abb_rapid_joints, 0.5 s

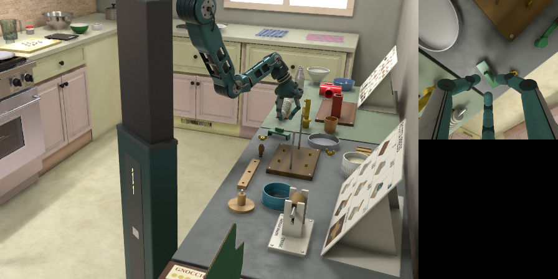R joints -9 24 83 -29 -81 -132, 558 25 967, -1 1 -100, -75 66 2, 34, tips 0 -26 152, 22 13 152, -22 13 152. Torso joints 816. Base. Camera -804 -1286 1658, 54 74 -40, 81 -59 2
MoveAbsJ [-9.2,24.3,83.3,-29.4,-81.4,-131.6], vmax, fine, tool0;
g_MoveTo 34.4;
Set_thumb [0.0,-25.6,152.4];
Set_index [21.9,12.6,152.3];
Set_middle [-22.2,12.8,152.3];
Set_torso [815.5];
Set_base [0.0,0.0,0.0];

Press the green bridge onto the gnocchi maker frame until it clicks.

MoveAbsJ [-11.8,24.7,74.6,-31.3,-74.4,-126.6], vmax, fine, tool0;
Set_thumb [0.0,-25.6,152.6];
Set_index [22.3,12.4,152.4];
Set_middle [-21.5,13.0,152.5];
